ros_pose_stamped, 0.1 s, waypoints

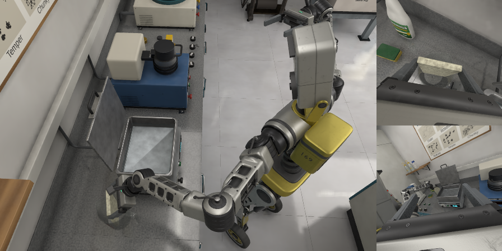R 305 -113 584, 29 95 -10, 92 -31 -23, 110. L 325 711 203, 34 60 -72, 87 -49 0, 100. Camera -115 716 1176, 43 -39 -82, -67 -74 0
right_pose: {position: {x: 0.3052, y: -0.1125, z: 0.5838}, orientation: {x: -0.644, y: -0.367, z: -0.489, w: 0.460}}
right_gripper: {position: 0.1100}
left_pose: {position: {x: 0.3251, y: 0.7105, z: 0.2030}, orientation: {x: -0.800, y: -0.470, z: -0.322, w: 0.187}}
left_gripper: {position: 0.0997}

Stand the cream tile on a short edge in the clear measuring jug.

right_pose: {position: {x: 0.3061, y: -0.1106, z: 0.5841}, orientation: {x: -0.645, y: -0.367, z: -0.488, w: 0.459}}
left_pose: {position: {x: 0.3252, y: 0.7106, z: 0.1971}, orientation: {x: -0.802, y: -0.474, z: -0.314, w: 0.183}}
left_gripper: {position: 0.1097}
